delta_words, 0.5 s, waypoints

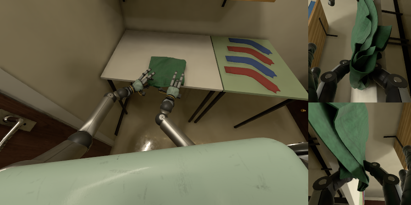R 164 580 515, 39 9 92, 1 -100 9, 0, tips 0 -11 145, 23 78 145, 0 7 148, -23 78 145. L -19 583 538, 82 6 57, -1 100 -9, 1, tips 0 12 145, 23 -78 145, 0 -7 148, -23 -78 145. Base. Head -6 59. Camera 1363, 0 86 52, 100 0 0

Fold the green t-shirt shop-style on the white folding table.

R right 0 close 1t500534478i500500500m500451459r500500500 L left 1 up 5 near 1 tipnear 1 open 4t500510499i500476485m500488498r500484491 B500500500
